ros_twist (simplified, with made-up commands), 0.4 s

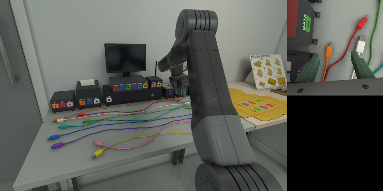R 680 -267 852, 7 -33 -94, -98 -22 0, 58. Base. Camera -60 241 1195, 87 -31 -39, -32 -95 3

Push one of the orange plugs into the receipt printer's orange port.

twist: {linear: {x: 0.003, y: -0.019, z: -0.068}, angular: {x: 0.00, y: -0.03, z: -0.03}}
gripper: {position: 0.058}
cmd_vel: {linear: {x: 0.000, y: 0.000}, angular: {z: 0.000}}
